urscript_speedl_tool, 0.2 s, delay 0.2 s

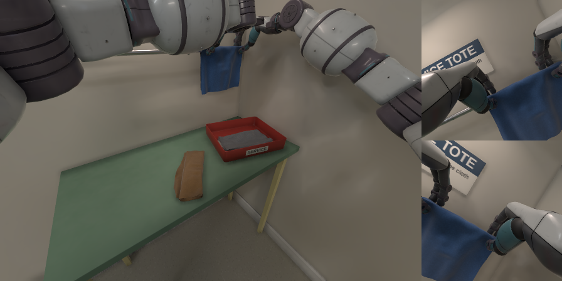R 136 30 847, -39 76 51, -43 -65 63, 16, tips 21 41 153, 30 77 156, 6 78 155. L -15 29 742, -26 76 60, 44 64 -63, 15, tips 21 -42 154, 30 -77 156, 6 -78 156. Base. Head -17 33. Camera 437, 0 54 84, 100 0 0

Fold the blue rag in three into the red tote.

speedl(in_tool([-0.001, 0.001, -0.014, 0.00, 0.00, 0.00]), a=5) # right
rq_move(255) # right
set_thumb([0.000, 0.000, 0.000]) # right
set_index([0.000, 0.000, 0.000]) # right
set_middle([0.000, 0.000, 0.000]) # right
speedl(in_tool([0.002, 0.001, -0.015, 0.00, 0.00, 0.00]), a=5) # left
rq_move(255) # left
set_thumb([0.000, 0.000, 0.000]) # left
set_index([0.000, 0.000, 0.000]) # left
set_middle([0.000, 0.000, 0.000]) # left
set_base([0.000, 0.000, 0.00])
set_head([0.00, 0.00])
